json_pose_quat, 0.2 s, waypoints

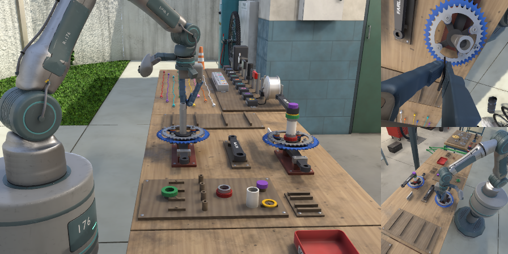R 312 476 141, -2 6 -100, -94 -33 0, 4. Base. Camera 680 -838 513, -24 92 -32, 97 26 0
{"arm": {"position": [0.312, 0.476, 0.141], "rotation": [0.018, -0.816, 0.578, 0.024], "gripper": 0.004}, "base": [0.000, 0.000, 0.000]}

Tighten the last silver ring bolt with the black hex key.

{"arm": {"position": [0.324, 0.470, 0.142], "rotation": [0.012, -0.925, 0.380, 0.026], "gripper": 0.000}}
